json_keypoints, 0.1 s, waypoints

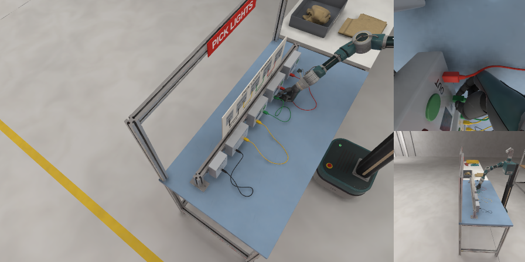R 654 234 912, 69 72 -7, -15 5 -99, 0, tips 10 40 122, 15 61 125, 7 45 63, -10 43 56, -22 41 51. Base. Camera 370 1277 2252, 36 -36 -86, -80 -59 -9
{"arm": {"points": [571.6, 147.5, 920.2, 655.6, 233.8, 921.4, 652.6, 234.7, 901.7], "thumb": [10.0, 39.8, 122.3], "index": [15.3, 61.0, 125.3], "middle": [6.7, 45.1, 62.8], "ring": [-10.0, 43.3, 55.9], "little": [-21.7, 41.4, 51.0]}, "base": [0.0, 0.0, 0.000]}

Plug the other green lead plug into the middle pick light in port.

{"arm": {"points": [569.8, 146.5, 919.9, 653.9, 232.6, 921.5, 651.0, 233.5, 901.7], "thumb": [8.9, 40.4, 121.2], "index": [15.3, 62.7, 125.3], "middle": [6.7, 45.1, 62.9], "ring": [-10.0, 42.9, 55.8], "little": [-21.0, 40.4, 52.1]}, "base": [-0.5, 0.2, 0.001]}
